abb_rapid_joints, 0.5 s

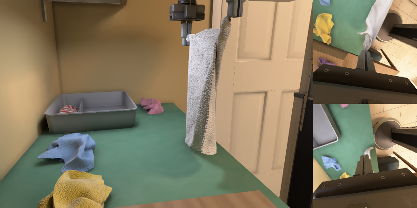R joints 98 14 -113 126 -69 -6 108, 382 -117 323, 0 0 -100, -100 -2 0, 2. L joints 109 29 -117 137 -66 -1 -64, 375 206 377, 0 0 -100, -98 -21 0, 3. Torso joints 944. Base. Camera 617 674 301, -16 -96 -24, -99 16 0
T_ROB_R: MoveAbsJ [97.6,14.1,-113.0,126.4,-68.5,-6.2,108.5], vmax, fine, tool0;
T_ROB_R: g_MoveTo 1.5;
T_ROB_L: MoveAbsJ [109.2,29.1,-117.3,137.2,-65.6,-1.0,-63.7], vmax, fine, tool0;
T_ROB_L: g_MoveTo 3.2;
Set_torso [943.6];
Set_base [0.0,0.0,0.0];

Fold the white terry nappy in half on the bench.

T_ROB_R: MoveAbsJ [102.3,11.8,-108.7,127.8,-69.8,0.1,112.8], vmax, fine, tool0;
T_ROB_R: g_MoveTo 0.0;
T_ROB_L: MoveAbsJ [110.2,34.0,-119.0,138.7,-66.3,-1.4,-78.7], vmax, fine, tool0;
T_ROB_L: g_MoveTo 0.0;
